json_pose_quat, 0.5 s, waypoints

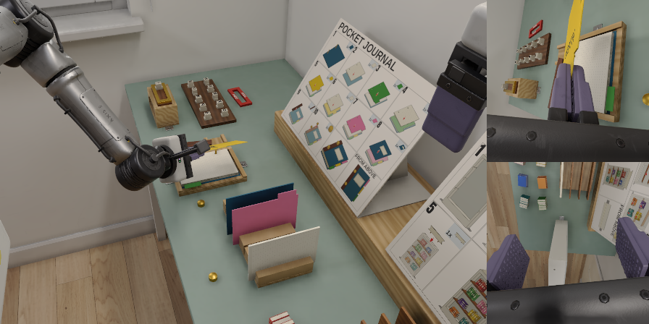R 544 33 543, -2 13 -99, 95 30 2, 94. L 364 573 143, 73 58 -37, 1 -54 -84, 1. Base. Camera 229 -244 768, 23 75 -62, 96 -30 0
{"right": {"position": [0.544, 0.033, 0.543], "rotation": [0.048, -0.589, -0.806, -0.047], "gripper": 0.094}, "left": {"position": [0.364, 0.573, 0.143], "rotation": [0.442, -0.805, 0.185, -0.349], "gripper": 0.001}, "base": [0.000, 0.000, 0.000]}

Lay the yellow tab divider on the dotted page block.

{"left": {"position": [0.357, 0.619, 0.084], "rotation": [0.574, -0.718, 0.244, -0.309], "gripper": 0.000}}
